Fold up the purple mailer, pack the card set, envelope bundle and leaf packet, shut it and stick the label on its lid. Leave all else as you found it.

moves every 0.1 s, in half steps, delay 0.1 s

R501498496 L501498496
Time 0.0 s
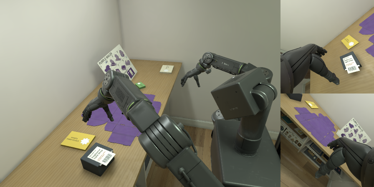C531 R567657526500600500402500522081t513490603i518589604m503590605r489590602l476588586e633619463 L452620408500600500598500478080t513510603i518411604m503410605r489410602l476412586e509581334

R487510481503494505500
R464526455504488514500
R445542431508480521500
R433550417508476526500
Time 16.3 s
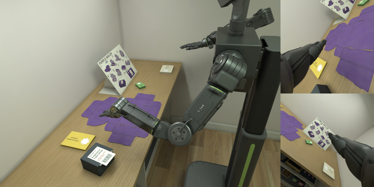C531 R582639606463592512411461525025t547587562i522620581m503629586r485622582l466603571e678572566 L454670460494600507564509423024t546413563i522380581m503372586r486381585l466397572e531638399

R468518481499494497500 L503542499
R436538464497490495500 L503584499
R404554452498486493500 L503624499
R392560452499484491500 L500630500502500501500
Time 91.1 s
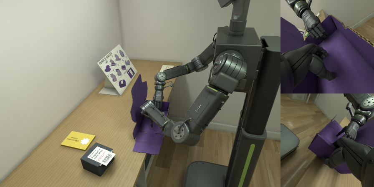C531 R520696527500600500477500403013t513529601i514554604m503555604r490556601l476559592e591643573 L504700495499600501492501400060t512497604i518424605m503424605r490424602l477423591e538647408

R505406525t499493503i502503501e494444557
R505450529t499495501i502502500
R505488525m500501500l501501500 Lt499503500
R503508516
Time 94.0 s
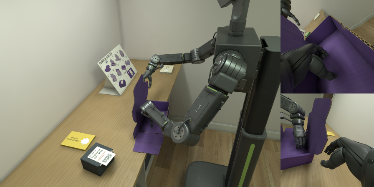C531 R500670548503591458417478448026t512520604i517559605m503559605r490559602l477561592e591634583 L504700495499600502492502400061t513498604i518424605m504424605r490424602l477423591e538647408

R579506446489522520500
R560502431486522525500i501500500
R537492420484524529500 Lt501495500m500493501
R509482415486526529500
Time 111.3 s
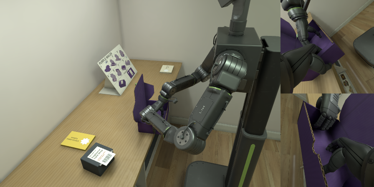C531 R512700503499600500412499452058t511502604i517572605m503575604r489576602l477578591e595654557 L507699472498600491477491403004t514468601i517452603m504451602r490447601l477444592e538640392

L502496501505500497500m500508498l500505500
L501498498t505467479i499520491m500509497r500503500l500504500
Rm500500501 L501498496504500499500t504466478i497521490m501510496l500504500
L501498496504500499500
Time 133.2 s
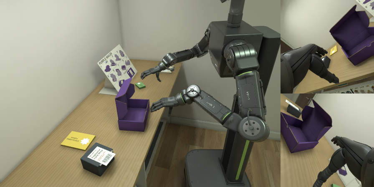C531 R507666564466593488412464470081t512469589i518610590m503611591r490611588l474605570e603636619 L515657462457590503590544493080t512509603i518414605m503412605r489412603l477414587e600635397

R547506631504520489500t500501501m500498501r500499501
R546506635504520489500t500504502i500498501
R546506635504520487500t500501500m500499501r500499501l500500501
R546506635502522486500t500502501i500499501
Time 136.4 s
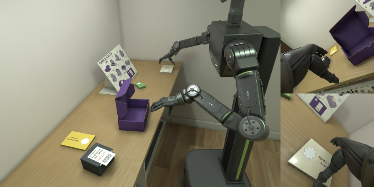C531 R546691682500600499404500529081t512472593i517606593m503607594r490607591l475602573e619617631 L516657463457590503590544493080t512509603i518414605m503412605r489412603l477414587e600635397

R501564496
R501544496
hold
R501506498
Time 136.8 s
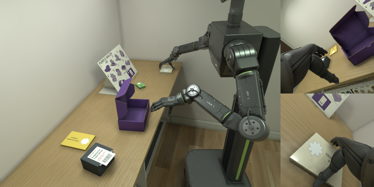C531 R546701682500600500404500529081t512472593i517606593m503607594r490607591l475602573e613626627 L516657463457590503590544493080t512509603i518414605m503412605r489412603l477414587e600635397

hold
hold
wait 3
R503496497
hold
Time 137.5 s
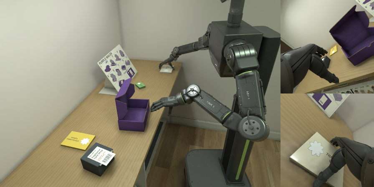C531 R546702682500600500404500529081t512472593i517606593m503607594r490607591l475602573e612626626 L516657463457590503590544493080t512509603i518414605m503412605r489412603l477414587e600635397

hold
R501496498
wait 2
R501498498t500503502r499496503l501498503
Ri500499501m500499501r499494504l501496504
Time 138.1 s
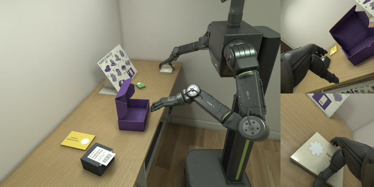C531 R546701682500600500404500529081t512472593i517606593m503607594r490607591l475602573e613626627 L516657463457590503590544493080t512509603i518414605m503412605r489412603l477414587e600635397

R499498496t500502501m500498502r500498501l500501500
Rt500503502i500493505m500493505r500496503l501497503
R500500494t500503502i500495504m500495504r500496503l501497503
Rt500505504i500494505m500493505r500494505l501495505
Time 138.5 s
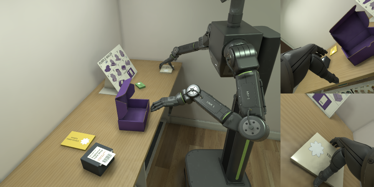C531 R546701681500600500404500529081t513476595i517602596m503603597r489602595l476599576e613626627 L516657463457590503590544493080t512509603i518414605m503412605r489412603l477414587e600635397

Rt500509505i500495503m500495503l500496504
R501498496t500505504i500493504m500494503r500495503l500495504
Rt500496497i500497501m500495503l500496503
R499500496501498498500t501500499i500497501m500499500r500498501l500495503
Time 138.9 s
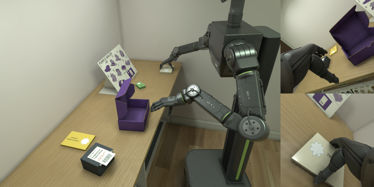C531 R546701681500600500404500529081t512478598i517598600m503597601r489597599l477593582e613626627 L516657463456590503590544493080t512509603i518414605m503412605r489412603l477414587e600635397

Rt501504501i500497501m500501499
Rr500499500
Rt500504502i501499501m500499500
Rt498502500i501497501r500498501l500500501
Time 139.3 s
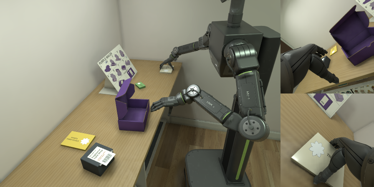C531 R546702681501600500404501528081t513480598i517598599m503597601r489596599l477589584e613626627 L516657463456590503590544493080t512509603i518414605m503412605r489412603l477414587e600635397

Ri500496502
hold
hold
R503500499501500504500t498503501i500495502r501496501
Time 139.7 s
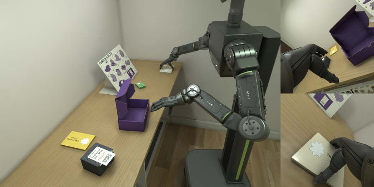C531 R546702681501600500404501528081t513480597i517598599m503597601r489597599l477589585e613626627 L516657463457590503590544493080t512509603i518414605m503412605r489412603l477414587e600635397

R503502499502500507500t498508504i500492503m501496501r501495502
Rt499514505i500489504m501494501
Rt499515505i500489504r500495502
Rt499515505r500494502
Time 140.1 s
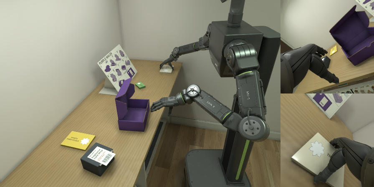C531 R546701681498600501404498528081t513481598i517597600m504596601r490596599l477589585e613627626 L516657462456590503590544493080t512509603i518414605m503412605r489412603l477414587e600635397

R503504499
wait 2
R503478499
R503452499
R503418492501500504500
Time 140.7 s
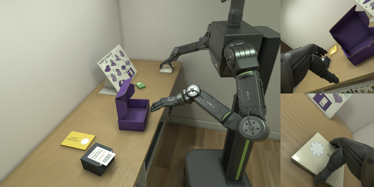C531 R546701681499600501404498528081t513481599i517597600m504596601r490596599l477589585e614626626 L516657462457590503590544493080t512509603i518414605m503412605r489412603l477414587e600635397

R499398479502498507500e563420531
R490402446502494513500e573428520
R481422412503490522500e577452504
R474444382505486531500e581484485
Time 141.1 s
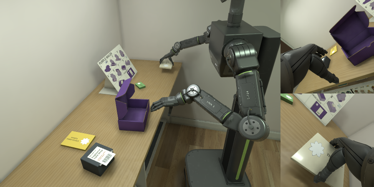C531 R545686677494600502404494526081t513481599i517597600m504596601r490596599l477589585e623616631 L516657463456590503590544493080t512509603i518414605m503412605r489412603l477414587e600635397

R472458367505484537500t497514504m500495502e578506473
R472462360506482540500e570520466
R473466358504482539500
R472470356503484535500
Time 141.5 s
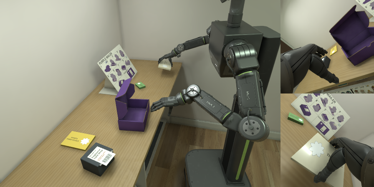C531 R540679657475597504405475518081t513481599i517597600m503597601r490596599l477589585e635614628 L516657463457590503590544493080t512509603i518414605m503412605r489412603l477414587e600635397

R470476353503488530500
R469480353503490524500
R469484353
R469490353500496506500
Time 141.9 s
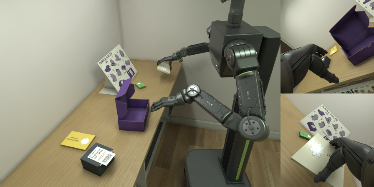C531 R535676634460592504409460511081t513481599i517597600m503597602r490596599l477589585e643625618 L516657463457590503590544493080t512509603i518414605m503412605r489412603l477414587e600635397

R469494353498500499500
R468498355498500493500
R468500355499502491500e463592382
R468500355499502489500e455580382
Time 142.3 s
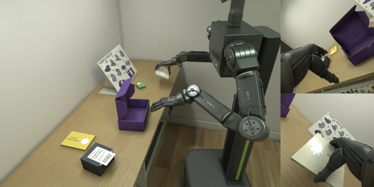C531 R530675611461592503409461510081t513481599i517597600m503597602r490596599l477589585e643643600 L516657462457590503590544493080t512509603i518414605m503412605r489412603l477414587e600635397

R470498355497504489500
R470498355497504489500e451552400
R470498355497504489500t497513504i501490504r501493502e451538431
R470500355497502489500e450526460
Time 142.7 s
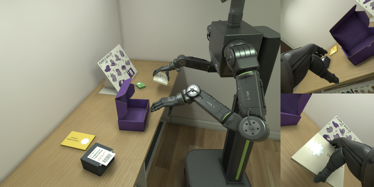C531 R525676588467594504406467512081t513481599i518597600m503597602r490596599l477589585e635655581 L516657462456590503590544493080t512509603i518414605m503412605r489412603l477414587e600635397

R471500358497502489500e443520481
R473500358497502489500e435518491
R474498357499500489500e425516496
R475496357499498491500e421516491
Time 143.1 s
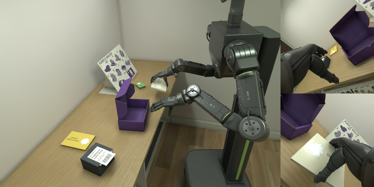C531 R520676565474596503405473514081t512481599i518597600m504596602r490596599l477589585e627659576 L516657462456590503590544493080t512509603i518414605m503412605r489412603l477414587e600635397

R475492357499492496500e416512485
R477486358501488498500e424512469
R479480360501482503500
R476476363503480503500
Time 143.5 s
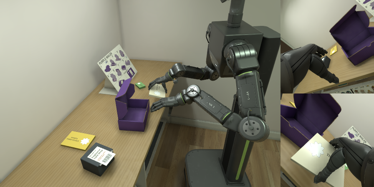C531 R516675542476597503403476511081t512481599i518597600m504596602r490596599l477589585e614661573 L516657462457590503590544493080t512509603i518414605m503412605r489412603l477414587e600635397

R469476372503480505500
R452482383502486501500
R433492396499494496500e406488435
R411502414497504491500e375476452
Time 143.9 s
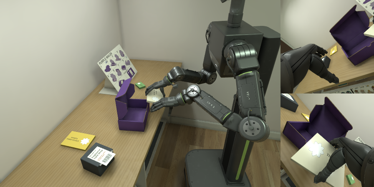C531 R510672521475597502403475501081t512481599i518597600m504596602r490596599l477589585e604662562 L516657462456590503590544493080t512509603i518414605m503412605r489412603l477414587e600635397

R393512429496514486500t498512504i499491504r499493502e350460470
R375518444496522482500e335442475
R373522456496526480500e339428472
R406514473497520484500e383438478
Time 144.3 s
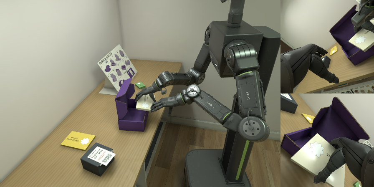C531 R493674509483598503402483509081t512480599i517597600m503596602r489595599l477589585e582657555 L515657462457590503590544493080t512509603i518414605m503412605r489412603l477414587e600635397

Re435462487
R484500499497506497500
hold
R501498503
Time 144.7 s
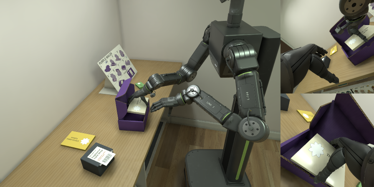C531 R484676506489599503402488516081t512480599i517597600m503596602r489595599l477589585e568649552 L516657462457590503590544493080t512509603i518414605m503412605r489412603l477414587e600635397

hold
R489510503497500495500e482488503
R471530505497500484500e456470506
R461554508497500478500e440456510
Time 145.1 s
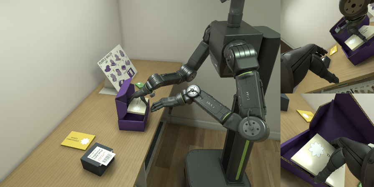C531 R483677506490599502402490517081t512480599i517597600m503596602r489595599l477589585e567649552 L516657462456590503590544493080t512509603i518414605m503412605r489412603l477414587e600635397

R463572509496500480500e444458511
R477584507e458466512
R490590505e470476509
R499584504e479480506
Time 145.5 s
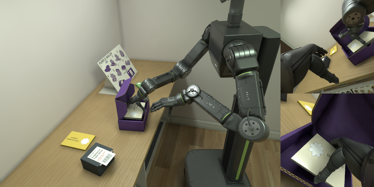C531 R478688507500600501401500516081t512480599i517597600m503596602r489595599l477589585e559643554 L515657462457590503590544493080t512509603i518414605m503412605r489412603l477414587e600635397

R503568505i500492503r501493503e485486499
R503546505t499507503i500496502m500498501r501497501e490490499
Rt500499500i500500501m500499500r499500500e492492499
R501510503t500499499i500501499m500501499r500501499l500501499
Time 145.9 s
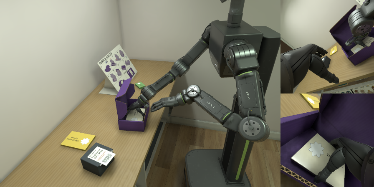C531 R478699507500600500401500517081t513480598i517598600m503596602r490596599l477589585e556640554 L516657462457590503590544493080t512509603i518414605m503412605r489412603l477414587e600634397

Rt499499499i500501499m500502499r500502499l500502498e491492503
Rt498499498i500502498m500503498r500502498l500503498
Rt500498499
Rt501497497i500504497m500503497r500504497l500504497
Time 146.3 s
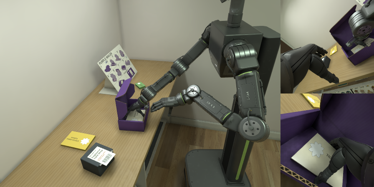C531 R477700507500600500401500517081t512478597i517599599m503599600r489598598l477592583e555639555 L516657462457590503590544493080t512509603i518414605m503412605r489412603l477414587e600635397

R501500503t501499499l500506495e493492502
Rt500501500i500501499m500502499r500503498l500504496e491492501
Rl500504497
R504500501l499502498
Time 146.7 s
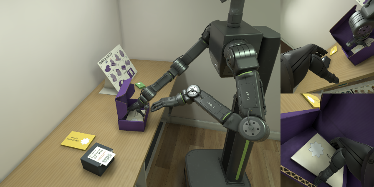C531 R477700507500600500401500517081t513477596i518602596m503602598r489602595l477597579e554639555 L516657462456590503590544493080t512509603i518414605m503412605r489412603l477414587e600634397

hold
R504498501i500499500l500501499
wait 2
R502498501e481482506
Re466464514
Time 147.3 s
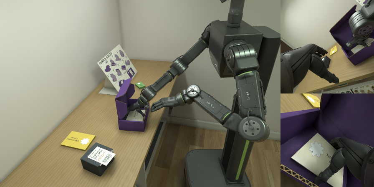C531 R478700507500600500401500517081t513477596i517601596m503602598r489602595l476599577e554639556 L516657462457590503590544493080t512509603i518414605m503412605r489412603l477414587e600635397

Re454448518
Re451440513
Re451436507
Re454432498
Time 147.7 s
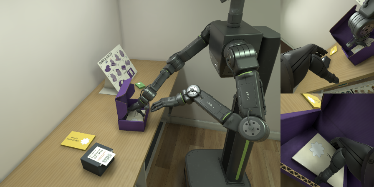C531 R478700507500600500401500516081t513477596i517601596m503602598r489602595l476599577e548632558 L516657462456590503590544493080t512509603i518414605m503412605r489412603l477414587e600635397

Re457430490
Re462430481
R503498503501500498500e466430474
Re471432465
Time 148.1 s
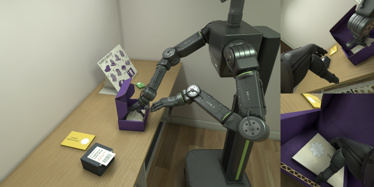C531 R478701507500600500401500517081t513477596i517601596m503602598r489602595l476599577e541621557 L516657462456590503590544493080t512509603i518414605m503412605r489412603l477414587e600634397

Re476434458
Re483436450
R501496504e488448452
Re494466466
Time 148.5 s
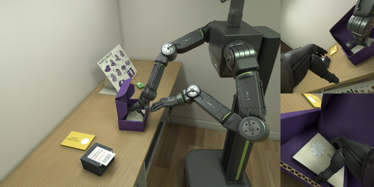C531 R478701507500600500401500517081t513477596i517601596m503602598r489602595l476599577e537611552 L516657462457590503590544493080t512509603i518414605m503412605r489412603l477414587e600635397

hold
hold
hold
hold
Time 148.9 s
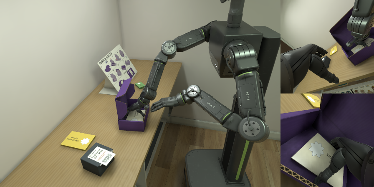C531 R478700507500600500401500517081t513477596i517601596m503602598r489602595l476599577e536606548 L516657462457590503590544493080t512509603i518414605m503412605r489412603l477414587e600635397

R503476505
R504452506499500502500e487472532
R508422507500500506500e482456553
R513406504501500511500e484454562
R524394504503500518500e488458574
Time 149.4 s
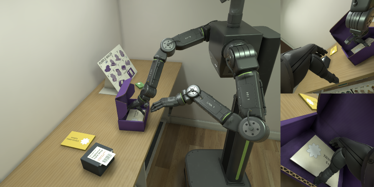C531 R478695508500600501401499517081t513477596i517601596m503602598r489602595l476599577e535602552 L516657462456590504590544493080t512509603i518414605m503412605r489412603l477414587e600635397

R537390504503500522500e492470575
R561398507505500531500e498480577
R572414511505500535500
R561442512503500528500
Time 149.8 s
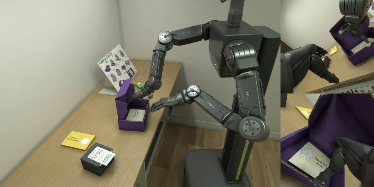C531 R482678508488599503402488517081t513477596i517601596m503602598r489602595l476599577e533596563 L516657462457590504590544493080t512509603i518414605m503412605r489412603l477414587e600635397

R537470508
hold
R506498502
hold
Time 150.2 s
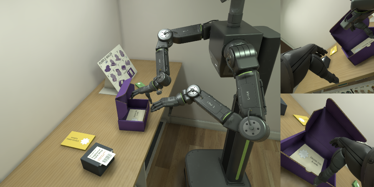C531 R489671510476597504404476516081t513477596i517601596m503602598r489602595l476599577e533594568 L516657462456590504590544493080t512509603i518414605m503412605r489412603l477414587e600634397

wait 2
R503498503
R503500505
hold
R503500505
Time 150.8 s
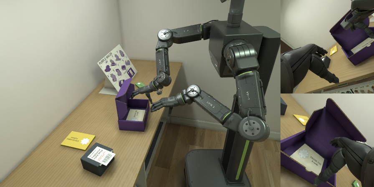C531 R490671510476597504404476516081t513477596i517601596m503602598r489602595l476599577e533594568 L516657462457590503590544493080t512509603i518414605m503412605r489412603l477414587e600634397

hold
hold
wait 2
Lt500503500i500495498m500499500
Lt501510496i500487494m500492497r500496498l500497499
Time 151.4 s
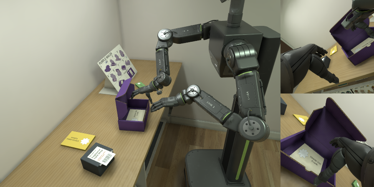C531 R490671510476597504404476516081t513477596i517601596m503602598r489602595l476599577e533594568 L516657462457590503590544493080t512509603i518414605m503412605r489412603l477414587e600634397

Lt499516491i500483490m500486492r500491495l500494496
Lt499517488i500480487m500485490r500483489l499488490
Lt498512490m500486490r500482488l498486488
Li500492493m500490493l498487488
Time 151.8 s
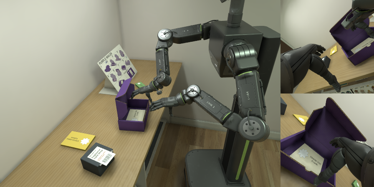C531 R490671510476597504404476516081t513477596i517601596m503602598r489602595l476599577e533594568 L516657462457590503590544493080t512525595i518398597m503399598r489402597l476408582e600634397

Lr500494495
Lt502501498l499497496
R507496504 L499498496500502500500t502501499
R533486521500494500500 L489500463498510493500
